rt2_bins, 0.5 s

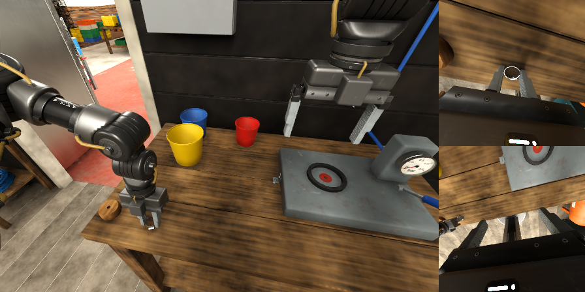R 441 -121 321, 0 0 -100, 0 -100 0, 110. L 357 261 15, -16 0 -99, 2 -100 0, 32. Camera 134 16 518, 76 14 -64, 19 -98 0

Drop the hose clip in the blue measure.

0 128 128 128 128 128 128 0 162 127 188 129 108 128 195
